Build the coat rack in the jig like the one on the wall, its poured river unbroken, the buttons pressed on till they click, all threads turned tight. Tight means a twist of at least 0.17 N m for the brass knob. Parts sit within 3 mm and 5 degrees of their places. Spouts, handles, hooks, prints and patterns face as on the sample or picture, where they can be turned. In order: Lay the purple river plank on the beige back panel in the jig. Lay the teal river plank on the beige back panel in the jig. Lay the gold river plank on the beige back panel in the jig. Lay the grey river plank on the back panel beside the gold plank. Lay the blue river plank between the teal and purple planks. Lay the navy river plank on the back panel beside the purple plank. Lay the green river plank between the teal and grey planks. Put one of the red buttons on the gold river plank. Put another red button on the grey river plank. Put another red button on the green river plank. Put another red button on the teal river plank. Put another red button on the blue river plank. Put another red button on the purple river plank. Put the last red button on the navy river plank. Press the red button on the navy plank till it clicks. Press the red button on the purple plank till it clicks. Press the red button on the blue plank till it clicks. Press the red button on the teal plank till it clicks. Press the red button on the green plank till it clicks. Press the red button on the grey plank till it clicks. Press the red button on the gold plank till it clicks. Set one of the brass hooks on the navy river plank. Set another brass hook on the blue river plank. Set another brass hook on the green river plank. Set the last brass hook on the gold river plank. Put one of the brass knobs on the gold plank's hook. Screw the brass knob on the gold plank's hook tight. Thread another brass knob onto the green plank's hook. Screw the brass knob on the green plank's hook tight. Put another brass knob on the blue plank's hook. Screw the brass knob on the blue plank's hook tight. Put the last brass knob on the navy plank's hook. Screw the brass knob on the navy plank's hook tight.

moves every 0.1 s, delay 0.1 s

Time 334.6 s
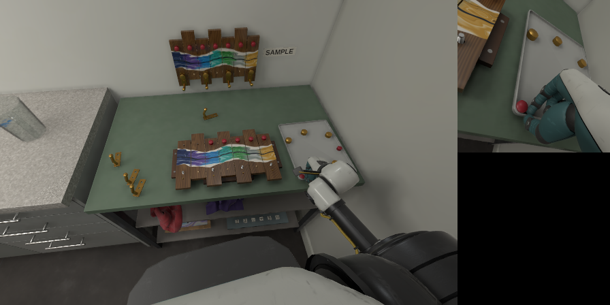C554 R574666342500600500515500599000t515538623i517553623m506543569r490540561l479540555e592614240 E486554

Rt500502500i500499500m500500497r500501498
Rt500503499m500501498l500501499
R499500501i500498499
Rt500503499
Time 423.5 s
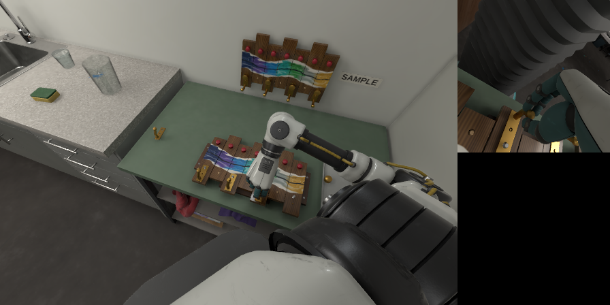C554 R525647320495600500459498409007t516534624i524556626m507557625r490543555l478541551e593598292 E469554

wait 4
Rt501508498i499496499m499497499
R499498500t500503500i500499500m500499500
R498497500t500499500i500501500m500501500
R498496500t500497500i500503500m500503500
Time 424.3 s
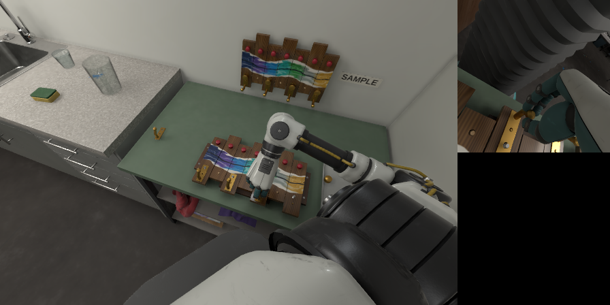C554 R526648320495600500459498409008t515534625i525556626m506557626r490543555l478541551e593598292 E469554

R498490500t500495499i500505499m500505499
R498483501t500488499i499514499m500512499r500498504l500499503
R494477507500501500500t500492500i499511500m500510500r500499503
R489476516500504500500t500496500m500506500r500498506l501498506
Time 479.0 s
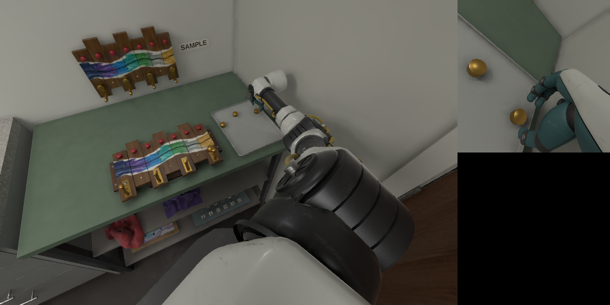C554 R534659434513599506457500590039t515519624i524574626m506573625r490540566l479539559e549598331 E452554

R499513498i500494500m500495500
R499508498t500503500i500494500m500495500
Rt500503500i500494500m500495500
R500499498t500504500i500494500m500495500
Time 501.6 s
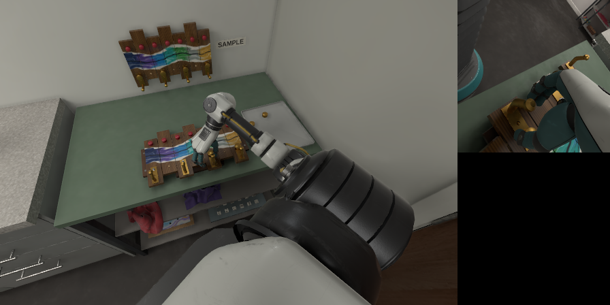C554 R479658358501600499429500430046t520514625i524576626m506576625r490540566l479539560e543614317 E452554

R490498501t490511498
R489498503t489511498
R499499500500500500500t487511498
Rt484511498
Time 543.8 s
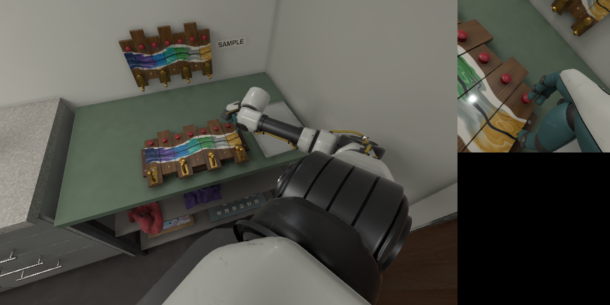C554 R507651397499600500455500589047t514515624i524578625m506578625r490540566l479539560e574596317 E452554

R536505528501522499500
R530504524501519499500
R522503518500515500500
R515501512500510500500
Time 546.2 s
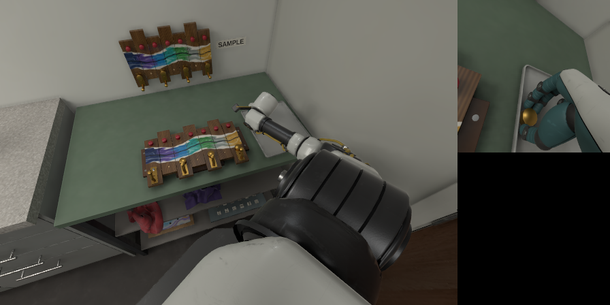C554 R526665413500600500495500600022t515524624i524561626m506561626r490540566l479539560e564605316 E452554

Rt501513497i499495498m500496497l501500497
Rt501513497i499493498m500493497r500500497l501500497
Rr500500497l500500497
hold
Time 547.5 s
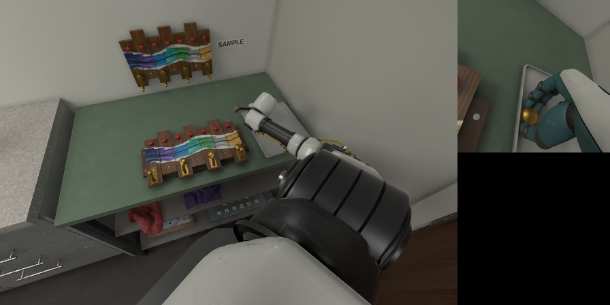C554 R527665413500600500495500600020t515526624i524561626m506561625r490542557l478541552e565604316 E452554

R489478493500496500500
R478476485500491500500
R468478478500486500500
R460481473500483500500
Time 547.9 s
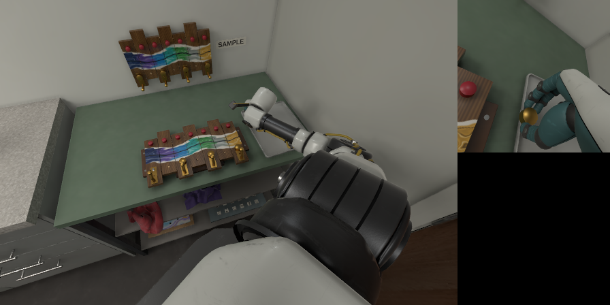C554 R521657409500600500487500599020t515526624i524561626m506561625r490542556l478542551e568601317 E452554

R457483471500481500500
R456485471499481500500
R455490470499480500500
R454494470500480500500
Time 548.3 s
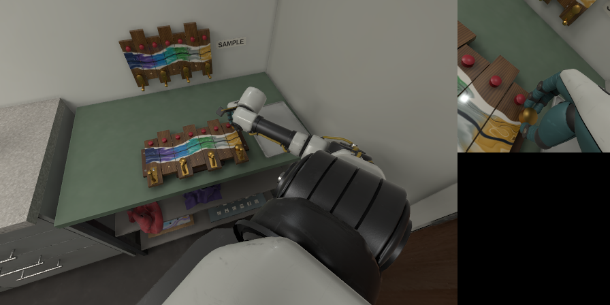C554 R500651395500600500457500590020t515526624i524561626m506561625r490542556l478542551e567604315 E452554

R454497469500480500500
R453497469500480500500
R453497469500480500500
R454497469499480501500
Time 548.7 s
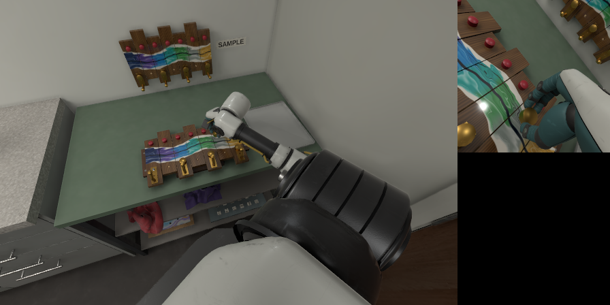C554 R484650384501600501436500577020t515526624i524561626m506561625r490542556l478542551e558613310 E452554

R455497470499480500500
R454496470500479500500
R453496469500479500500t500510497i499494498m500495498r500501499
R454497469500480500500t500509498i499495498
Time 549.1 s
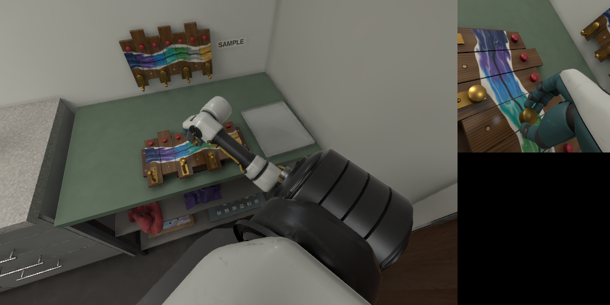C554 R465649372500600500416500554020t515526624i524561626m506561625r490542556l478542551e540622304 E452554

R454497469500480500500r500501500
R454497468500480500500i499495499m500496499
R454497469500480500500
R455497470500480501500
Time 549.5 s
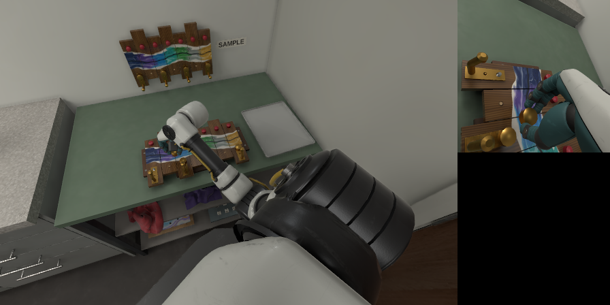C554 R443649357501600500403500524020t515526624i524561626m506562626r490543556l478542551e514627296 E452554

R461501473500482501500
R468506477500485500500
R480509485500491500500
R490510492500496500500
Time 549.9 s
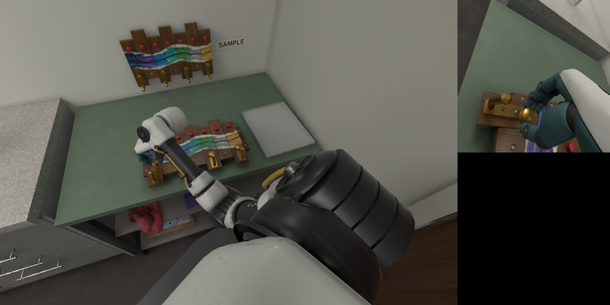C554 R431651349500600500400500504020t515526624i524561626m506562626r490543556l478542551e502625292 E452554

R498506497
hold
R500499499
hold
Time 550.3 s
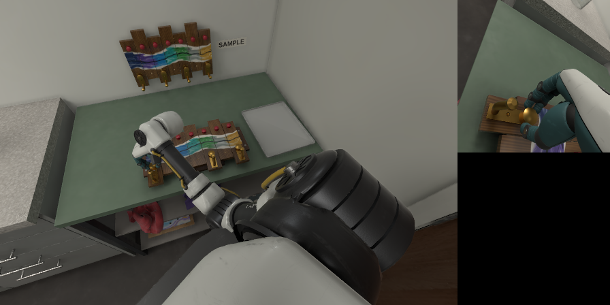C554 R429653348500600500400500502020t515526624i524561626m506562626r490543556l478542551e500625290 E452554

hold
R498500499
R497501499
R497502499
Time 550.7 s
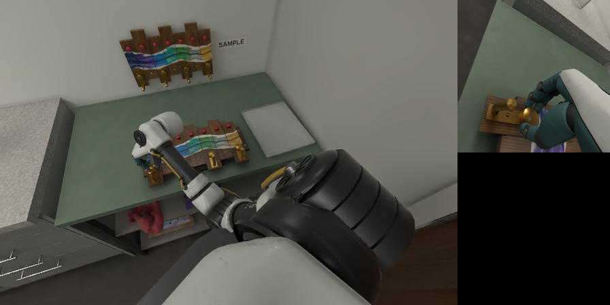C554 R429654348500600500400500502020t515526624i524561626m506562626r490543556l478542551e500625290 E452554

hold
R500501498
R500501498
R500502498
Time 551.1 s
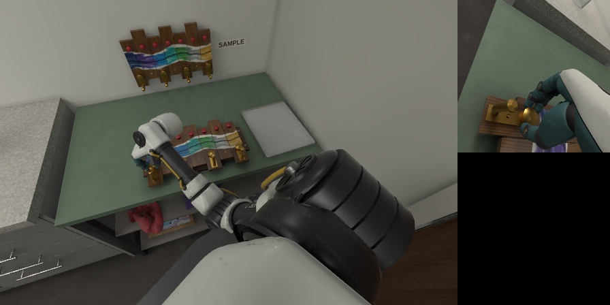C554 R428656348500600500400500502020t515526624i524561626m506562626r490543556l478542551e500625290 E452554

R500501499
hold
Rt501510498i499494498m500495498
Rt501511498m500494498
Rt501513497i499493497m500494497
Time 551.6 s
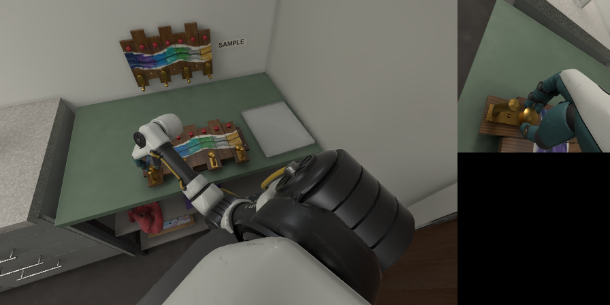C554 R428656348500600500400500502020t515526624i524561626m506561626r490543556l478542551e500625290 E452554

Ri499493498
R500498499
R500495499i499494498
R500494499
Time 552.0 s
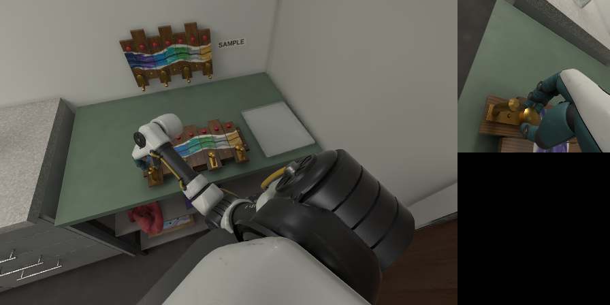C554 R428656348500600500400500502020t515526624i524561626m506561625r490543556l478542551e500625290 E452554

hold
Rt501511498m500495499
hold
Rt501509498i499495499m500496499
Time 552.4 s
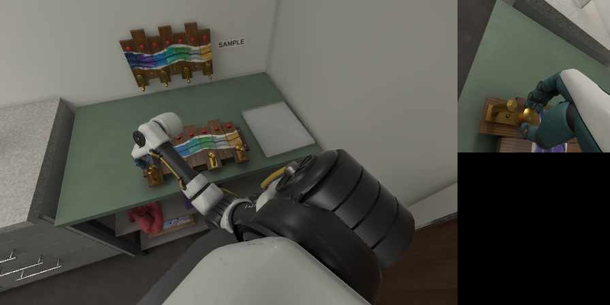C554 R428655348500600500400500502020t515526624i524561625m506561626r490543556l478542551e500625290 E452554

Rm500496498
hold
R500499499
R500501499
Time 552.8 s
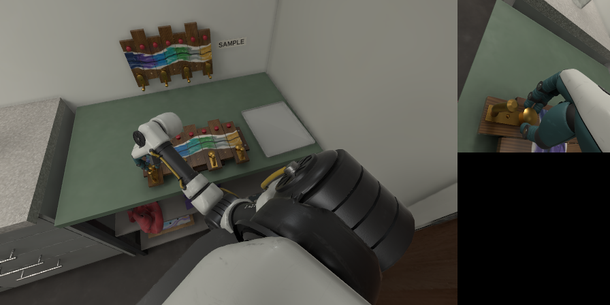C554 R428655348500600500400500502020t515526624i524561626m506561626r490543556l478542551e500625290 E452554

R500502499
R500502498
R500501498
hold
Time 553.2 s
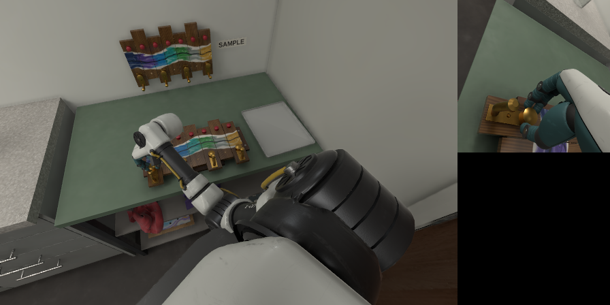C554 R428656348500600500400500502020t515526624i524561626m506561626r490543556l478542551e500625290 E452554

Rt502511498m500495498
Rt502512497i498494498
Rt502513497i498493498m500494498
hold
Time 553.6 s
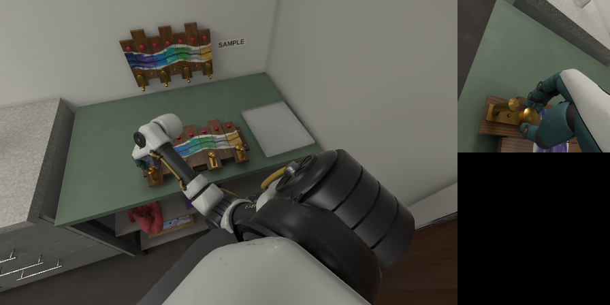C554 R428656348500600500400500502020t515526624i524561626m506561625r490543556l478542551e500625290 E452554

R500498499
R500495499
R500494499
hold
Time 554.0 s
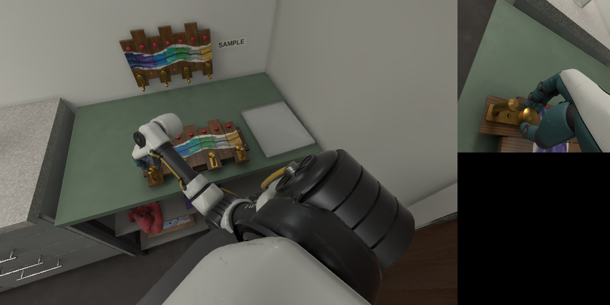C554 R428655348500600500400500502020t516526624i523561626m506561626r490543556l478542551e500625290 E452554

hold
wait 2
R501500499
R501501499
R501501498
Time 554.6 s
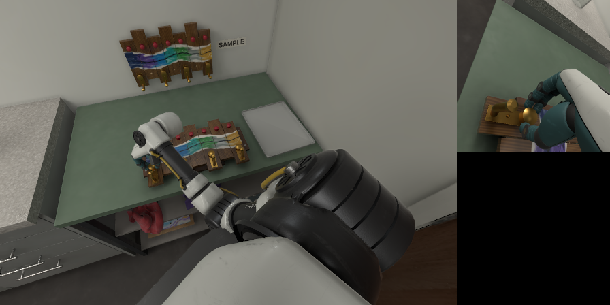C554 R428655348500600500400500502020t516526624i523561626m506561626r490543556l478542551e500625290 E452554

R500501499t500512497
R499501499
hold
hold
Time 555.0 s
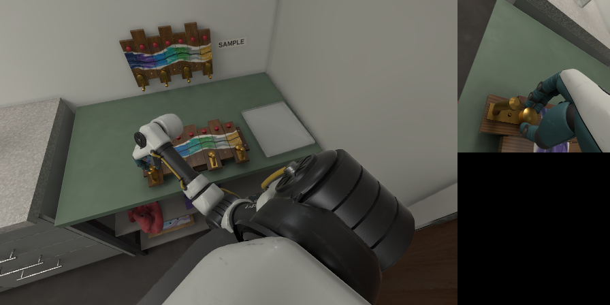C554 R428656348500600500400500502020t516526624i523561626m506561626r490543556l478542551e500625290 E452554

R500498499
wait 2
R500499499t500507499i500497499m500498499
Rt500501500i500500501m500499500
Rt500498500i500502500m500502500
Rt500496500i499504500m500504500
Rt500490500i500514499m500514500r500499502l500499501
Rt500490500i500515499m500515500r500500504l500499503
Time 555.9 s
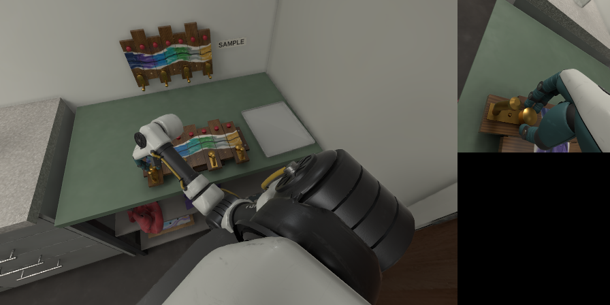C554 R428656348500600500400500502027t516522625i523564626m506564626r490543556l478542551e500625290 E452554

Rt500497499i500510499m500510499r500499504l500499503
Rt499501500i500503500l501499505
Rm500499500r500497504l500500503
Ri500499500m500499500r500498504l500500503
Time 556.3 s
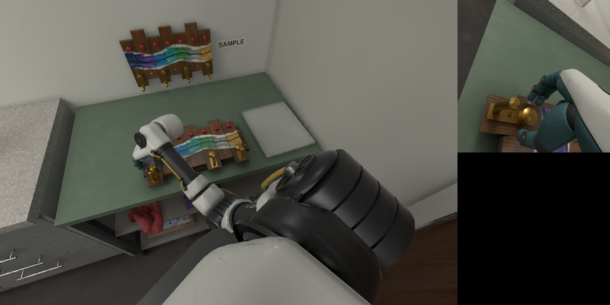C554 R428656348500600500400500502045t515517624i523577625m506577625r490542561l478540556e500625290 E452554

R497499498500496500500t500501500r500499504
R491499498500490500500
R489499498500485500500r500500502l501500501
R490499496500484500500
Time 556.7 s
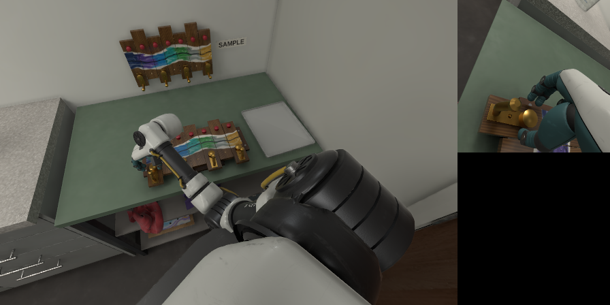C554 R426657348500600500400500493044t515516625i523576625m506576625r490540565l478540558e497623293 E452554

R493498493500483500500
R496498490500483501500t499507499l500499501
R497499488500483501500t499510499
R496499487500483501500t499512499
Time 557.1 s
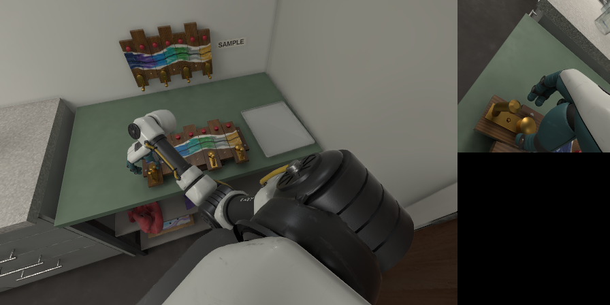C554 R425657345500600500405500469051t515510625i523576625m506576625r490540566l479540559e495621295 E452554

R494498487499483500500t500514499
R492498489499484500500t500517499
R491498492500483501500t498518499
R491498495500483501500t494517498
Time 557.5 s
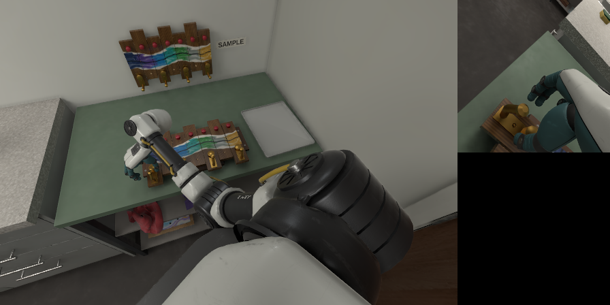C554 R423657341501600500415501448047t521514625i523576625m506576625r490540566l478539559e491619297 E452554

R492498499500483501500t491511498
R495498502500483500500t491505499
R498499504500486500500t497497500
R499498505t501491501
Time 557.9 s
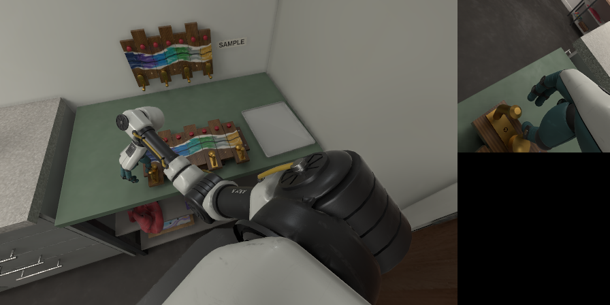C554 R421657341500600500429500429032t512528623i523576625m506576625r490540566l478539559e486614302 E452554

R501498506t503490501
R504499507t503489502
R507500507t503488502
R511500506t504486502
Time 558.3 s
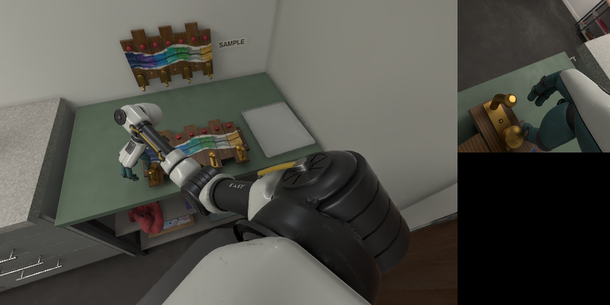C554 R421656344499600500432499426035t513526623i523576625m506576625r490540566l478539559e486612305 E452554

R513500502t505486501
R512500498t505489501
R511500493t507493501
R508499490t508498501
